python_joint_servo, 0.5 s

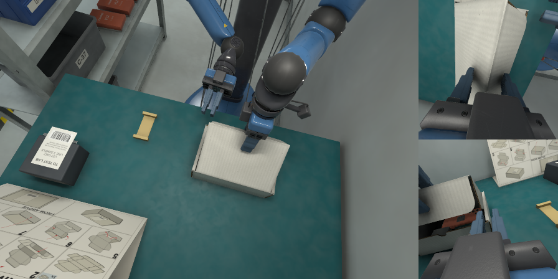R joints -48 -21 95 -86 -53 103, 430 -89 118, 97 -11 -21, -12 -99 -5, 17. L joints -24 14 98 -4 -104 -69, 508 36 162, 16 0 -99, -99 4 -16, 55. Torso joints 774. Base. Camera 765 -68 687, -39 0 -92, -22 97 10
right.servo_j([-0.846, -0.361, 1.663, -1.497, -0.931, 1.793])
right.gripper.move(0.017)
left.servo_j([-0.425, 0.244, 1.717, -0.064, -1.812, -1.207])
left.gripper.move(0.055)
torso.move(0.774)
base.move(0.000, 0.000, 0.000)

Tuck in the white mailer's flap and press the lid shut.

right.servo_j([-0.772, -0.407, 1.975, -0.971, -1.130, 1.300])
left.servo_j([-0.474, 0.106, 1.820, -0.174, -1.546, -1.163])
left.gripper.move(0.043)
